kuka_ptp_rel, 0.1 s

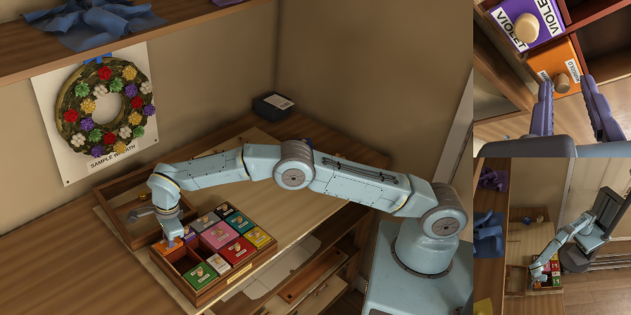R joints -18 66 -1 43 -17 78 125, 741 236 93, 6 8 -99, -76 65 1, 28. Torso joints 531. Camera 243 956 1015, 29 -74 -60, -93 -37 0

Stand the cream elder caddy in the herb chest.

PTP_REL {A1 1.15, A2 -3.45, A3 0.33, A4 5.82, A5 1.46, A6 -3.28, A7 -0.90}
SET_torso({t1 -1.7})
